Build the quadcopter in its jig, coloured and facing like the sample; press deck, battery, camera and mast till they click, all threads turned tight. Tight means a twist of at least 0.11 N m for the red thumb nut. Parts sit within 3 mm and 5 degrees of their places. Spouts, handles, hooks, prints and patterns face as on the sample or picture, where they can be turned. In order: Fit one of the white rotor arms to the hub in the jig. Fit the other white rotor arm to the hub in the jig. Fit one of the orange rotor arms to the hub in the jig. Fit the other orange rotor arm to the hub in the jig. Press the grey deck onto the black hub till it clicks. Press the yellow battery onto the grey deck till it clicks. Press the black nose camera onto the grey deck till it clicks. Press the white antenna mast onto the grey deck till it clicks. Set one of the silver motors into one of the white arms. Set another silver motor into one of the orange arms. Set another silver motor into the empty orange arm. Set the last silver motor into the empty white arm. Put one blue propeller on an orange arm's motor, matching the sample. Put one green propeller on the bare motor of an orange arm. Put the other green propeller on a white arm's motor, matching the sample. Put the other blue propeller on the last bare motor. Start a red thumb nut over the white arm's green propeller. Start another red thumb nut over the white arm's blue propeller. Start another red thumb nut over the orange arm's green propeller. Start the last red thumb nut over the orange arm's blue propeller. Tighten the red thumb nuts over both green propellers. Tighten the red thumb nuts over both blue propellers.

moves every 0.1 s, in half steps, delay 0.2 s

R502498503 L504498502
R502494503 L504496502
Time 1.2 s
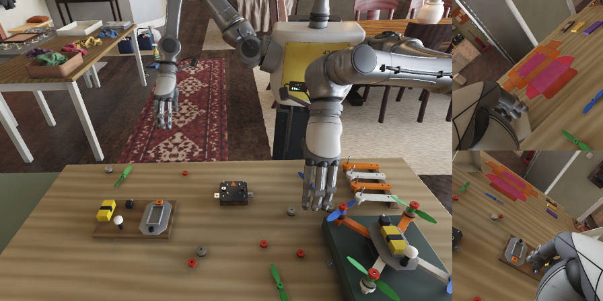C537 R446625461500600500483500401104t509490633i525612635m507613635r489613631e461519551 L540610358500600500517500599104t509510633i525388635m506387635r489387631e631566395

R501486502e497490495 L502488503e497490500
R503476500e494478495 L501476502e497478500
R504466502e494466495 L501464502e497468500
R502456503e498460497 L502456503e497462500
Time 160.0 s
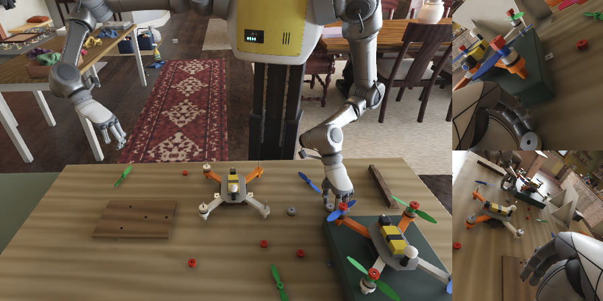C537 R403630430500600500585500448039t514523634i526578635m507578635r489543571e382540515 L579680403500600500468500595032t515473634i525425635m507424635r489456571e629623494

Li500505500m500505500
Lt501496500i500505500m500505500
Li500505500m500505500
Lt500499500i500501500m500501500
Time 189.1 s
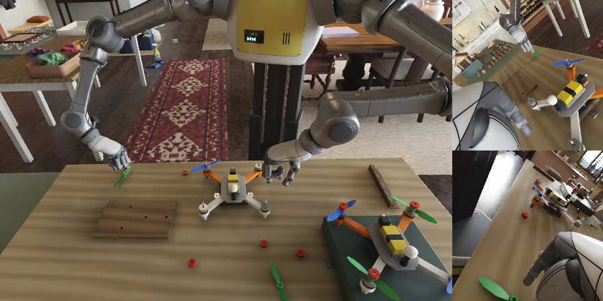C537 R391672449500600500597500477015t515528634i517573635m507547580r489543572e386566511 L535634383498600500599502486015t515471634i516428636m507453580r489457571e647563395

L613492445502462499500e564444550
L612492448500462497500
L612492448499462498500
L610492447499462498500
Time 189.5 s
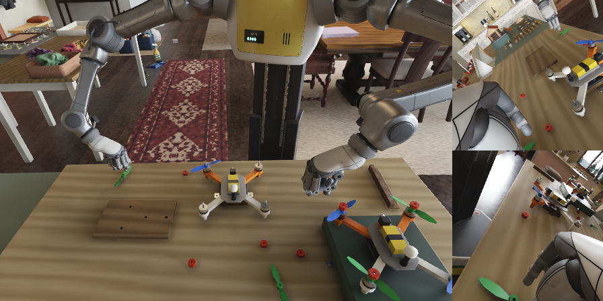C537 R391672449500600500597500477015t515528634i517573635m507547580r489543572e386566511 L556632372498600500599502511015t515471634i516428636m507453580r489457571e660553404

L605492448499464498500
L586494459500470500500
L563494471500478500500
R500498500 L534496486500488497500
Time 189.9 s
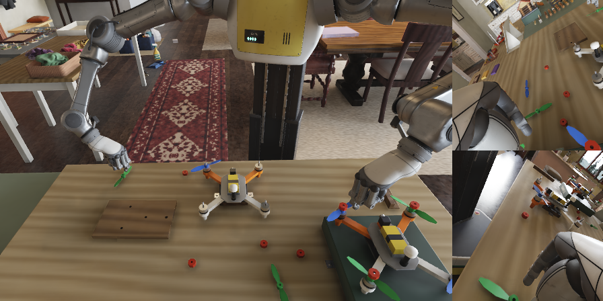C537 R391672449500600500597500477015t515528634i517573635m507547580r489543572e386566510 L582630359499600499591501541015t515471634i516428636m507453580r489457571e670540416

L510498498
hold
hold
hold
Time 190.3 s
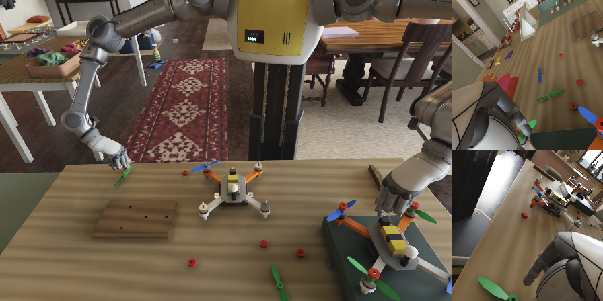C537 R391672448500600500597500477015t515528634i517573635m507547580r489543572e386566510 L588630356500600500588500548015t515471634i516428636m507453580r489457571e671538417

hold
R502498503
hold
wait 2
R503514500
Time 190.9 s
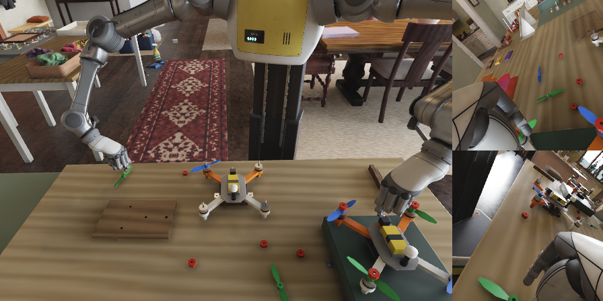C537 R391672449500600500597500477015t515528634i517573635m507547580r489543572e386566510 L588630357500600500588500548015t515471634i516428636m507453580r489457571e671538417

R503530500
R501536502
R501532502 L500498503
R501520502500500500500
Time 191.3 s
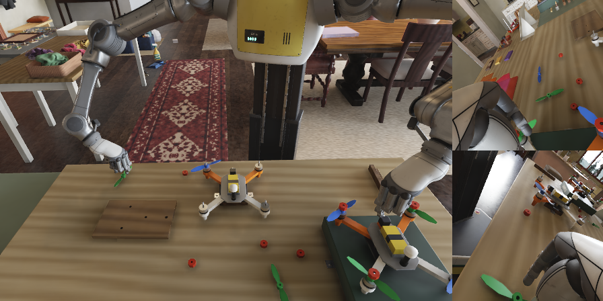C537 R391677448500600500597500477015t515528634i517573635m507547580r489543572e388570509 L588630357500600500588500548015t515471634i516428636m507453580r489457571e671538417

hold
hold
Rt500501500i500499500
Rt501504500i500496500
hold
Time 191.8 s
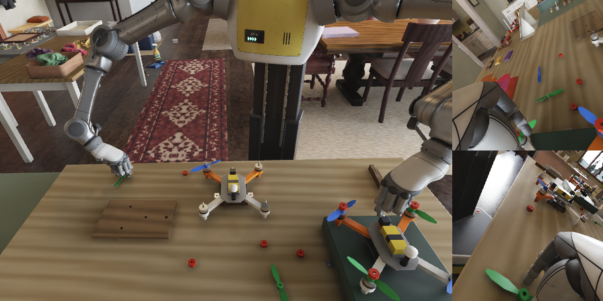C537 R392680448500600500597500477015t515529634i517573635m507547580r489543572e389572508 L588630357500600500588500548015t515471634i516428636m507453580r489457571e671538417

Rt501504500i500495500
Rt500503500i500495500
Rt500503501i500495500
Rt500503501i500494500
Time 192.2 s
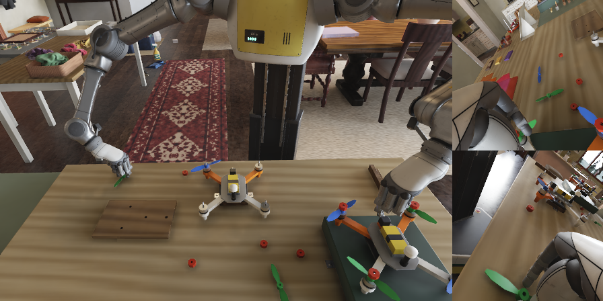C537 R392680448500600500597500477009t516533634i517569636m507547580r489543572e389572508 L588630357500600500588500548015t515471634i516428636m507453580r489457571e671538417

Rt501504500i501494500
Rt501506500i501493500
Rt501504499i501495499
Rt501507498i501491497m500500498r500500498
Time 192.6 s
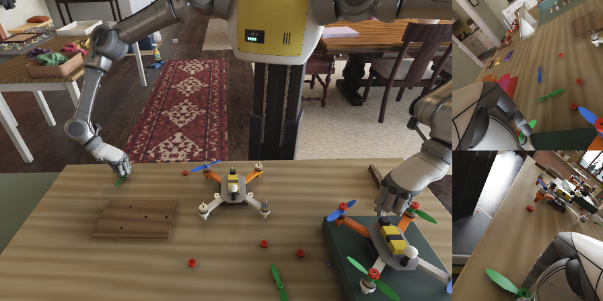C537 R392680448500600500597500477004t516536635i517565637m507547580r489543572e389572508 L588630357500600500588500548015t515471634i516428636m507453580r489457571e671538417

Rt501512496i502488495m500500496r500500497
R500496503t501513496i502487495r500500497
R501474502t501513496m500500497r500500497
R508446501t501512496i502488496m500500497r500500497
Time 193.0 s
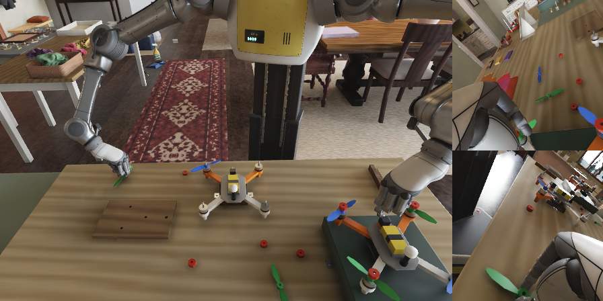C537 R392680449500600500597500477003t516537635i517563636m507547577r489543569e389572508 L588630357500600500588500548015t515471634i516428636m507453580r489457571e671538417

R536428502500494500500t501512496m500500497r500500497
R569426501499488498500
R598444500499482498500t501512496m500500497r500501497
R616464499502478499500
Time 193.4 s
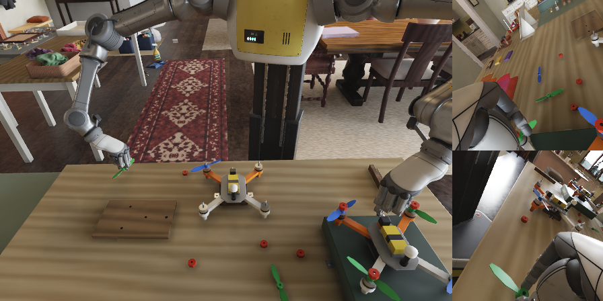C537 R399667448500600500598500481002t516537634i517563636m507547574r489543565e385561512 L588630357500600500588500548015t515471634i516428636m507453580r489457571e671538417

R624474499502478499500t501512496m500500497r500501497
R625476497500478497500t501512497m500500497r500501497
R626478499500478497500t501512497m500500497
R626478499502476499500
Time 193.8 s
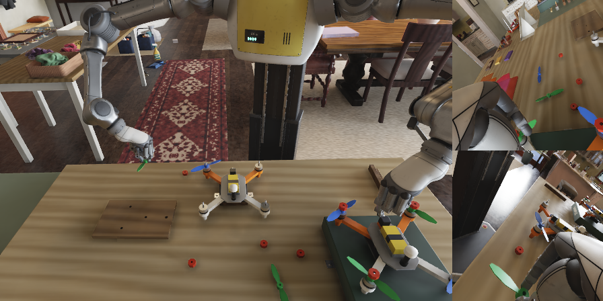C537 R424660448499600500600501497002t516537634i517563636m507548571r489545562e384557509 L588630357500600500588500548015t515471634i516428636m507453580r489457571e671538417

R625478500502476499500t501512496m500501498r499502499
R626480499500478497500
R626484499500478497500
R626488499502476499500e525526407
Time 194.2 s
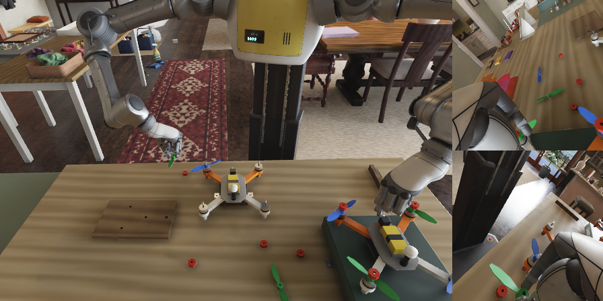C537 R451656447499600500599500514003t516537634i517563636m507548568r489547560e385559497 L588630357500600500588500548015t515471634i516428636m507453580r489457571e671538417

R626490499500476500500
R624490499500478500500
R625490500500478497500
R625490500500478497500
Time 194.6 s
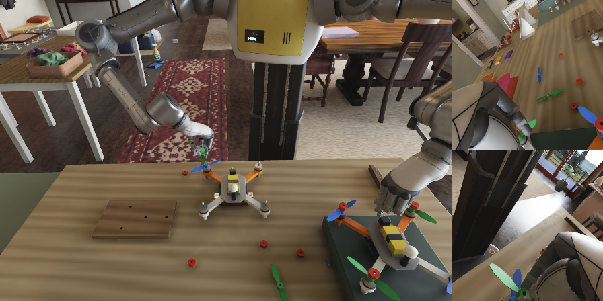C537 R478654447499600500595501531003t516537634i517563636m507549568r488547560e392566476 L588630357500600500588500548015t515471634i516428636m507453580r489457571e671538417

R625490500500478500500
R625492500500478500500
R622500500502478499500
R610510501500478497500e600534420
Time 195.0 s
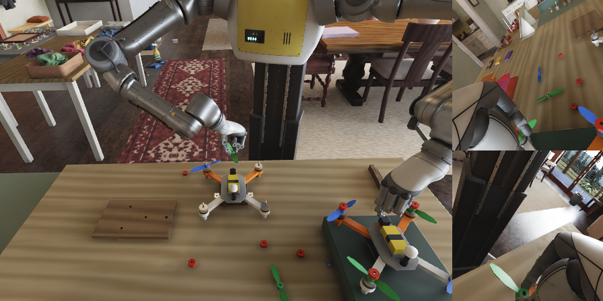C537 R506652446499600501589501546003t516537634i517563636m507549568r488547560e409574454 L588630357500600500588500548015t515471634i516428636m507453580r489457571e671538417

R574528502499486498500e574532453
R538540502499494498500
R512528504499498498500
hold
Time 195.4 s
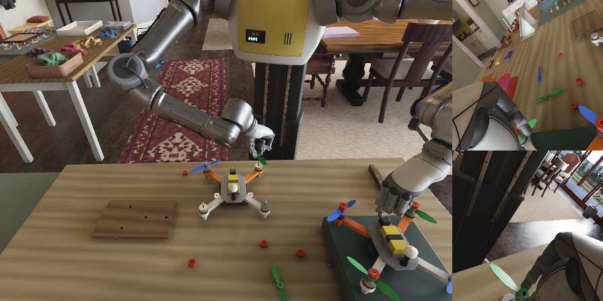C537 R523658446499600501583500556003t516537634i517563636m507549568r488547560e425581442 L589630356500600500588500548015t515471634i516428636m507453580r489457571e671538417

hold
hold
hold
hold
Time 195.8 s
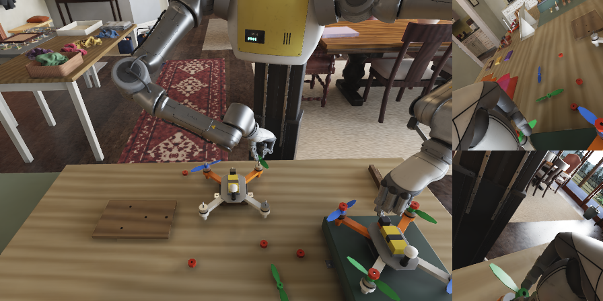C537 R524659446500600501583500556003t516537634i517563636m507549568r488547560e426582442 L588630357500600500588500548015t515471634i516428636m507453580r489457571e671538417

hold
R497500502 L498498504
hold
hold
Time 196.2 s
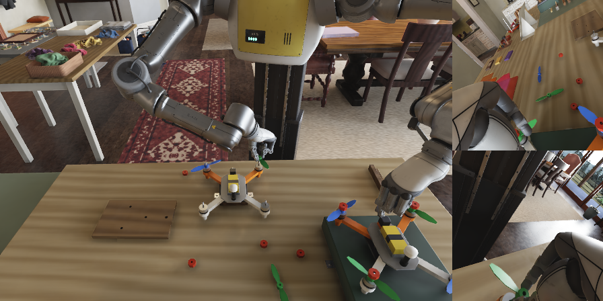C537 R524659446500600501583500556003t516537634i517563636m507549568r488547560e426582443 L588630357500600500588500548015t515471634i516428636m507453580r489457571e671538417

hold
R498500504499486498500
R498502504500474497500
R498504504500476497500
R501506504500482497500
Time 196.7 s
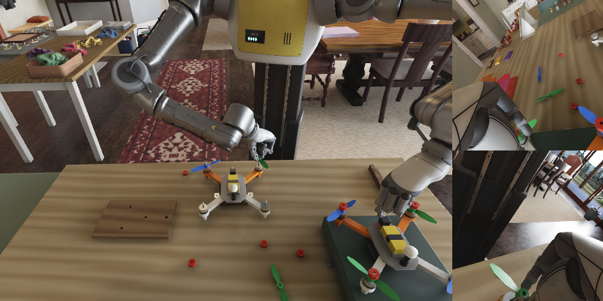C537 R523659446500600501581500559003t516537634i517563636m507549568r488547560e426582442 L588630357500600500588500548015t515471634i516428636m507453580r489457571e671538417

R500510503
R498512504500496500500
R498508504
hold
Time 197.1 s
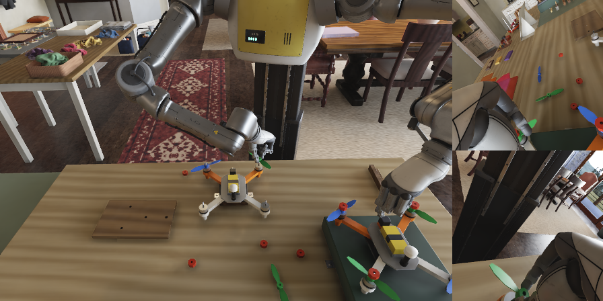C537 R523661446502600501572498570003t516537634i517563636m507549568r488547560e429584442 L588630356500600500588500548015t515471634i516428636m507453580r489457571e671538417

hold
R500508503
R500518503
R500520503
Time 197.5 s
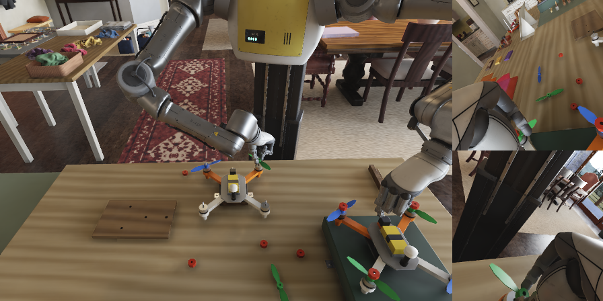C537 R523662446502600501571498570003t516537634i517563636m507549568r488547560e430585442 L588630357500600500588500548015t515471634i516428636m507453580r489457571e671538417

R498516501
hold
hold
hold
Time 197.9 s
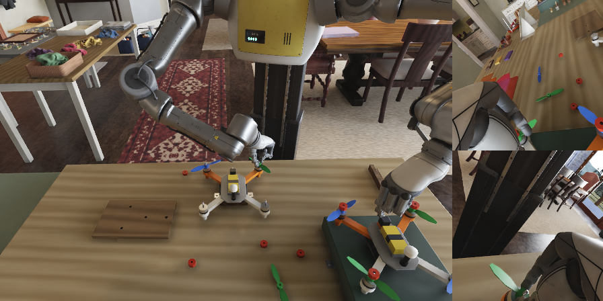C537 R523666446502600501571498570003t516537634i517563636m507549568r488547560e430587443 L588630357500600500588500548015t515471634i516428636m507453580r489457571e671538417

Rt501509498i501491497 L476508497498504501500t500501500i500499500
R500500503t500503499i500497499 L450520488498506501500
Rt500499500i500501500 L425534480500510500500
L407542475500514500500
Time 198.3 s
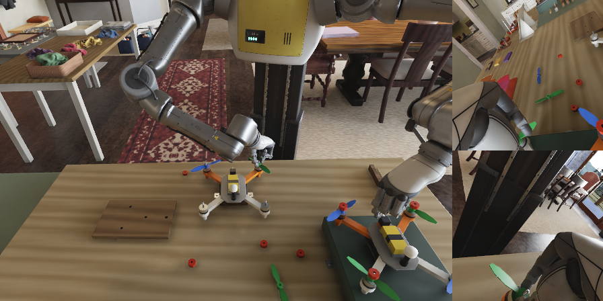C537 R523666446502600501571498570004t516536634i517564636m507549568r488547560e430587443 L583632355499600499589501546016t515472634i516427636m507453580r489457571e669543414

Ri500501500 L396548473500514500500
Rt500499500 L394548472499514498500
Rt500497500i500503500 L396550473497514500500
R498494504t499493500i499507500m500499503r500499503 L396554473497514500500
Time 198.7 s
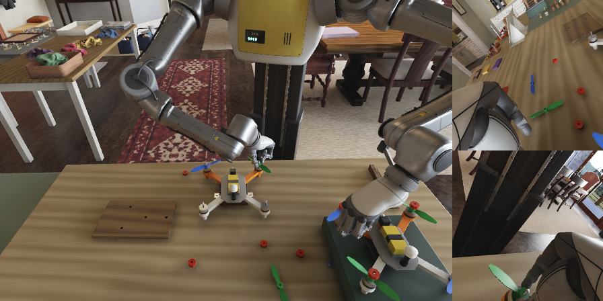C537 R523666446502600501571498570006t516535634i517566636m507549568r488547560e430587442 L562643349500600500593500536016t515472634i516427636m507453580r489457571e655561402

R500472503m500499505r501497507 L398558474498514501500
R494446502t499497500m500499508r501497507 L401562474498514501500e398546452
R470428499500508500500m500499507r501498507 L410568476497514500500e396544460
R441422495500516500500m500501504 L421572478497512500500
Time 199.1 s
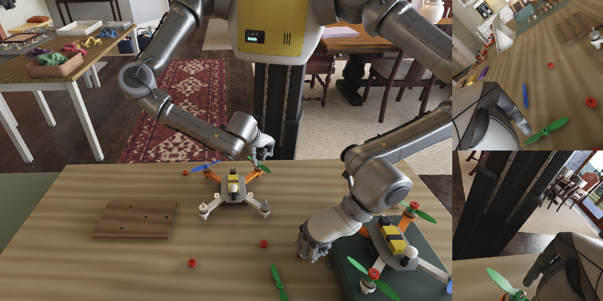C537 R523661446502600501571498570015t515529634i516572636m507547573r489544566e429583441 L540656342500600501597500526016t515472634i516427636m507453580r489457571e634574391

R408440491500522500500m500500502r500500503 L448566488
R386462487500526500500m500500502 L473554497498502501500
R379472487501528502500m499500502 L494530502
R376476487501530502500m499500502r500500501 L501510502
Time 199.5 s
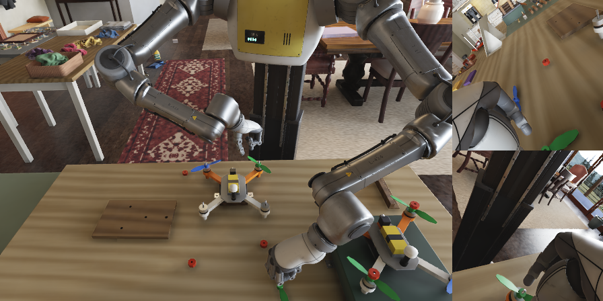C537 R505648443502600500581498558015t515529634i516573636m507547577r490544571e410571451 L528670339500600500598500520016t515472634i516427636m507453580r489457571e618582387

R376478484500530500500m500500502
R376480484500530500500m500500502
R375480485501530502500
R376480484501530502500
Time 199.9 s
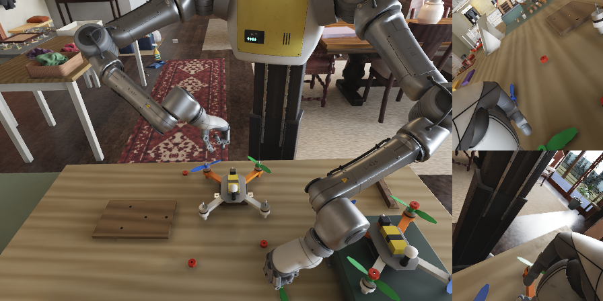C537 R478643440502600500592498539015t515529634i516573636m507547580r490544571e393561472 L528672339499600500598501520016t515472634i516427636m507453580r489457571e617583388

R376478484500530503500
R378478486500530503500
R379478485498530501500
R379478485498530501500
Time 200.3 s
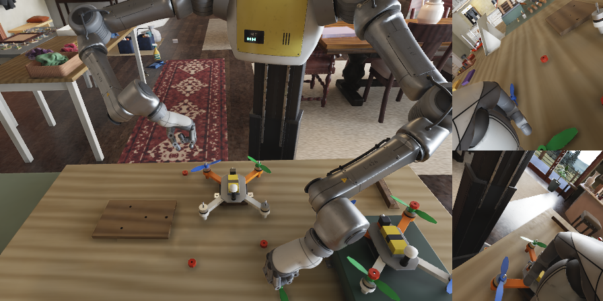C537 R451638436501600500598499517015t515529634i516573636m507547580r490544571e385551491 L528672339499600500598501520016t515472634i516427636m507453580r489457571e618583388

R378478486501530502500
R379478485501530502500
R382478485500528503500
R389478485500528503500
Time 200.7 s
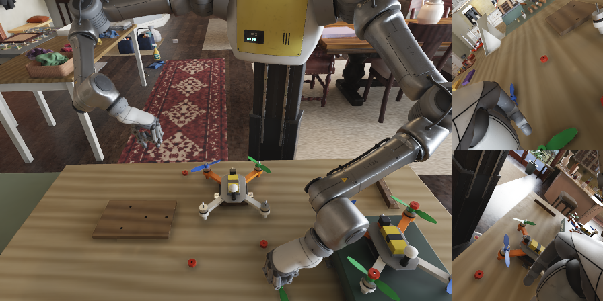C537 R425634433501600500600499495015t515529634i516573636m507547580r490544571e382545504 L528672339499600500598501520016t515472634i516427636m507453580r489457571e618583388

R410482487500522503500
R435486492500516503500e499492498
R466492497e499494496
R492496499e501496494
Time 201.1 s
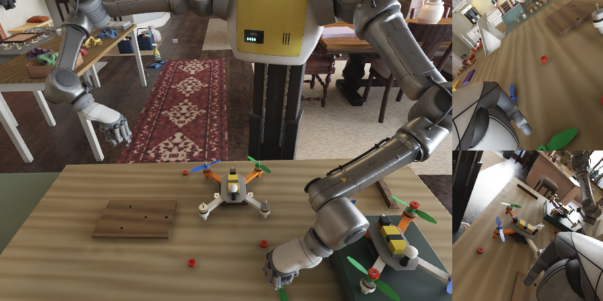C537 R404630430501600500598499478015t515529634i516573636m507547580r490544571e382542507 L528672339499600500598501520016t515472634i516427636m507453580r489457571e618583388

Re501502494
R504498502500502500500 L502498503
hold
hold
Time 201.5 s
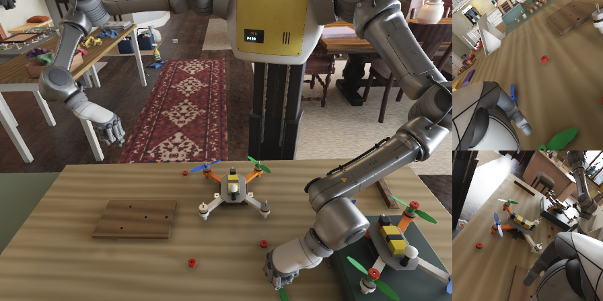C537 R403630429501600500597500477015t515529634i516573636m507547580r490544571e382542507 L528672339499600500598501520016t515472634i516427636m507453580r489457571e617583388

hold
hold
R506498501 L503498500
hold
hold
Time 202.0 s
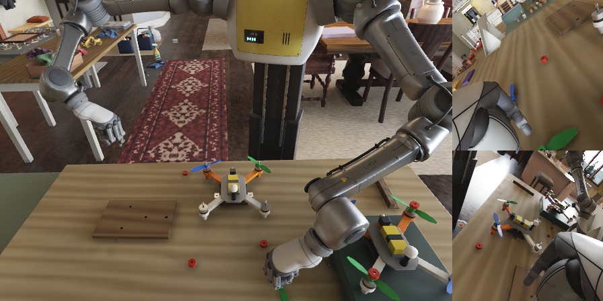C537 R403630429501600500597499476015t515529634i516573636m507547580r490544571e382541508 L528672339499600500598501520016t515472634i516427636m507453580r489457571e618583388

hold
L504516502
L504532502499498498500
R503498500 L502538503
L501532502
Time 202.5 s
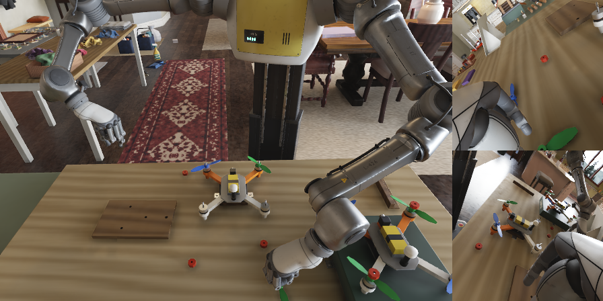C537 R403630429501600500597499476015t515529634i516573636m507547580r490544571e382541508 L528674338500600500598500520016t515472634i516427636m507453580r489457571e616585388

L501518502500500500500
L501504502
hold
hold
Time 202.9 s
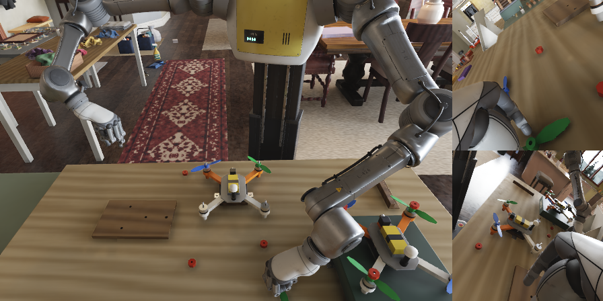C537 R403630429501600500597499477015t515529634i516573636m507547580r490544571e382541507 L528680339500600500598500520016t515472634i516427635m507453580r489457571e614587389

Lt501497500i500504500
Lt501495500i500505500
Li500506500
Lt501496500i501507499
Lt501497500i501507499
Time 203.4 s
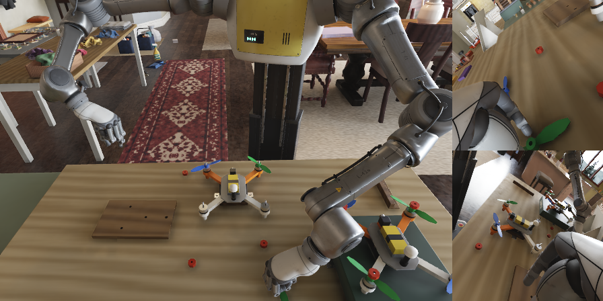C537 R403630429501600500597499476015t515529634i516573636m507547580r490544571e382542507 L528680339500600500598500520011t515469634i516429636m507453580r489457571e614587389

Lt501497500i501506500
Lt500497500
Lt500499500i500501500
Lt500496499i500504498m500500499r500500499
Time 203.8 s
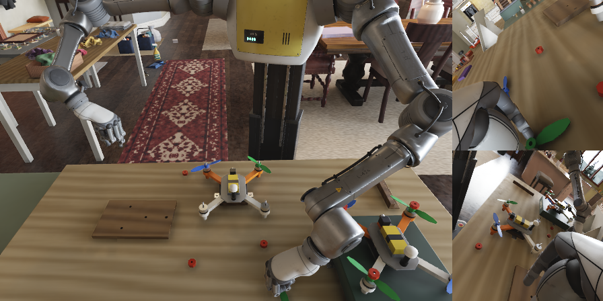C537 R403630429501600500597499476015t515529634i516573636m507547580r490544571e382542507 L528680339500600500598500520005t516465634i517435636m507453580r489457571e614587389

Lt500491497i501509496m500500496r500500497
Lt501489497i502511496
Lt501490497m500500497r500500497
L504484502t501489497m500500497r500500497
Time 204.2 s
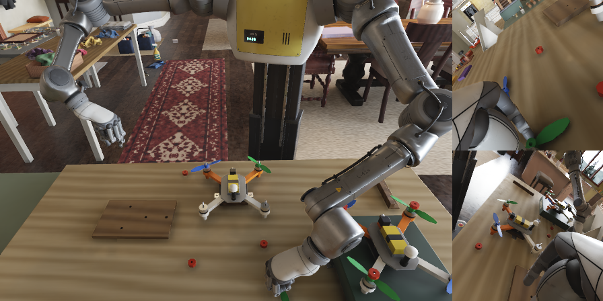C537 R403630429501600500597499476015t515529634i516573636m507547580r490544571e382542507 L528680339500600500598500520003t516464634i517437635m507453578r489457569e614587389

L501460502t500491498i501508498m500500497r500500497
L489436515500498500500t500495499i500505499m500500497r500500497
L467424540500492500500t500497499i500504499m500500497r500499497
L446432565500488500500t500496499m500500497
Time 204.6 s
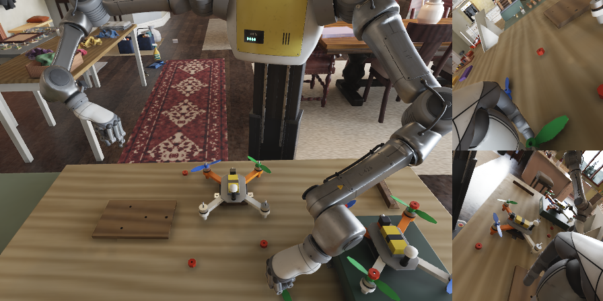C537 R403630429501600500597499477015t515529634i516573636m507547580r490544571e382542507 L528675339500600499598500521003t516464634i517436635m507453574r489457566e617585389

L430452581501484502500t500494498i501506498r500499499
L420470591501482502500t500493498i501507498m500500498r500499499
R503498500 L416474593500482500500t500491497i501508497m500499498r500499498
L416474593500482500500t500491497i501509497m500499498r500499498
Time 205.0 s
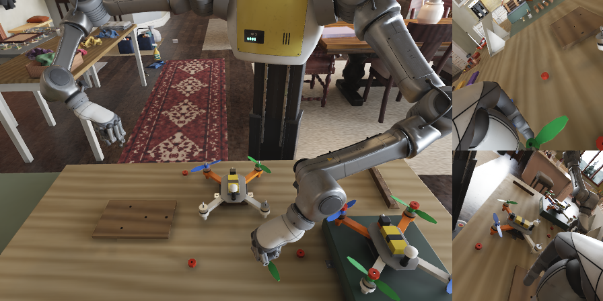C537 R403630430501600500597499476015t515529634i516573636m507547580r490544571e382542508 L515662353500600500595500530004t516464634i517437635m507452571r489455563e617592393

L418476592500482500500t501490497i502510497m500499498r500499498
L419476594500482500500t501490497
L419474594498482501500t501490497
L420478591498482501500t500490497e415544535
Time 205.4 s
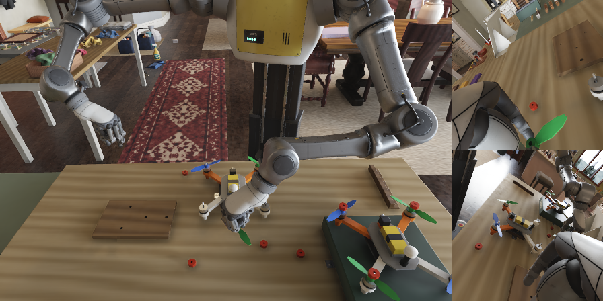C537 R403630429501600500597499476015t515529634i516573636m507547580r490544571e382542507 L497657372501600500590499543004t516464634i517437635m507451569r489454561e604605401

L420486591500482500500t500490497
L437506574500486500500t500490497
L462530546500492500500t500490497
L485534520t500490497m500500499
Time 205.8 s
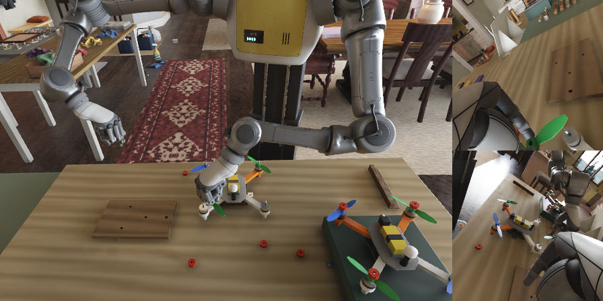C537 R403630429501600500597499477015t515529634i516573636m507547580r490544571e382542507 L479653392500600500583500555004t516464634i518437635m507451568r489454560e587614410

L499518506t500490497
Lt500490497
Lt500490497
Lt500490497
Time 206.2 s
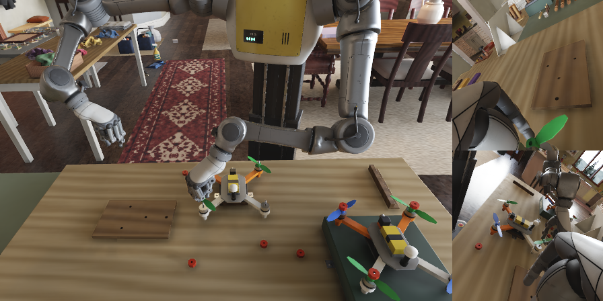C537 R403630429501600500597499477015t515529634i516573636m507547580r490544571e382542507 L475659396501600500582500557004t516464634i518437635m507451568r489454560e584616413

L501500502498504501500t500490497
L501502502500512503500t501490497
L501506502500516503500t501490497
L503506500500512503500t501490497
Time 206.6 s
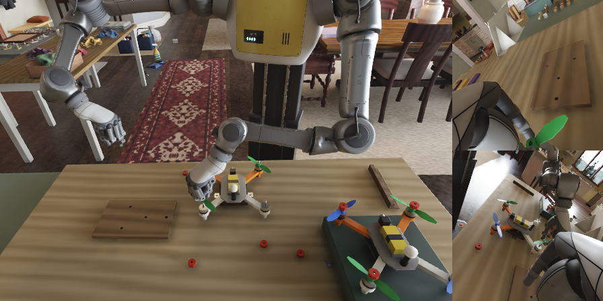C537 R403630429501600500597499476015t515529634i516573636m507547580r490544571e382542507 L475659396500600499584500555004t516464634i518437635m507451567r489454560e585616412

L503508500t501491497i501510496
L503508500500502500500t501491497
L501506502500502500500
L501502502t501490498
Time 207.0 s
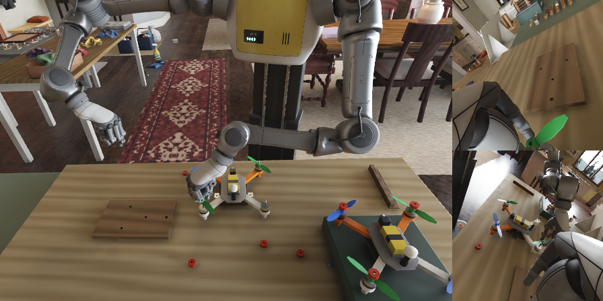C537 R403630429501600500597499477015t515529634i516573636m507547580r490544571e382542507 L475661396499600499587501549004t516464634i517437635m507451567r489454560e586615412

hold
hold
Lt501490497
L503504500
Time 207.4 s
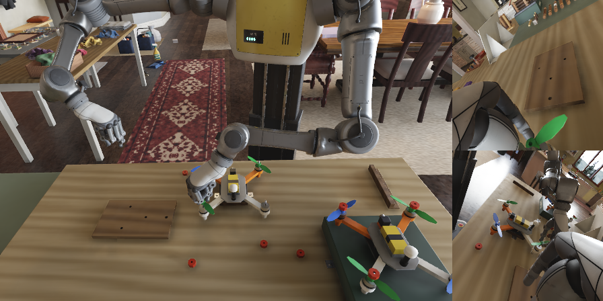C537 R403630429501600500597499476015t515529634i516573636m507547580r490544571e382542507 L475662396499600499588501548004t516464634i517437635m507451567r489454560e586615412

L503514500
L503520500
L504518502
L504510502
